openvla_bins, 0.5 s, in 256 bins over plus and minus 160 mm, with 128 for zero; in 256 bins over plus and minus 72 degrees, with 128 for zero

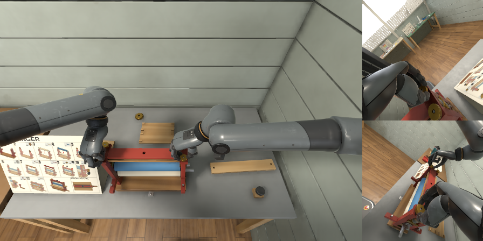R 9 129 625, 1 64 77, -100 -7 7, 15, tips 15 31 123, 25 64 124, 6 60 123, -13 41 59. L -296 130 625, 1 64 77, 19 -76 62, 15, tips 18 -30 123, 25 -60 124, 6 -64 124, -13 -42 57. Base. Head 0 50. Camera 851, 0 -64 -77

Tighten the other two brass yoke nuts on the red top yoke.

127 128 128 128 187 199 1 127 127 128 128 130 128 128 129 128 128 129 126 128 128 128 128 128 128 0 128 126 127 128 129 128 128 130 127 128 128 128 128 128 128 128 128
